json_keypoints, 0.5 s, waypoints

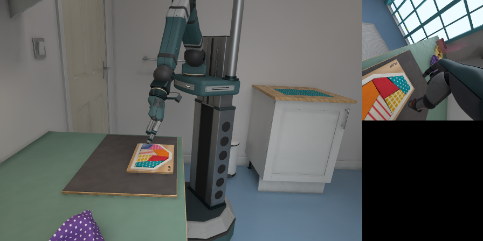R 487 416 124, 30 -13 -94, 37 93 -1, 47, tips 15 4 123, 15 89 124, 6 43 74. Base. Camera 788 1168 434, -47 -83 -29, -88 48 5
{"arm": {"points": [451.0, 431.3, 237.2, 474.7, 384.5, 124.2, 499.4, 446.7, 123.4], "thumb": [15.1, 4.3, 123.5], "index": [15.1, 88.9, 123.7], "middle": [6.2, 43.5, 74.0]}, "base": [0.0, 0.0, 0.000]}

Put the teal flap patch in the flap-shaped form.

{"done": true}
